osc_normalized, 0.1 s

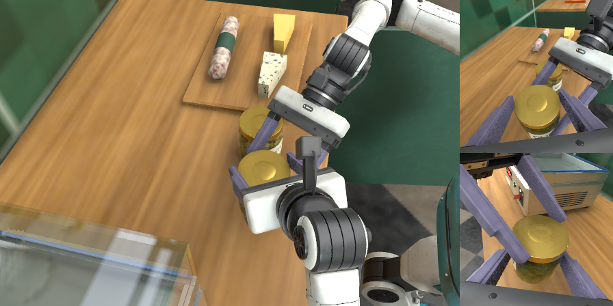R 462 32 999, 37 73 -58, 89 -46 0, 86. L 465 34 1057, 41 -71 -58, -87 -50 0, 87. Camera 394 440 1620, 18 -59 -79, -97 -25 -4

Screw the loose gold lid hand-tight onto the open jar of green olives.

[0.004, 0.004, 0.000, -0.006, 0.005, 0.105, -0.19, -0.001, -0.004, 0.000, 0.004, -0.001, -0.071, -0.20]
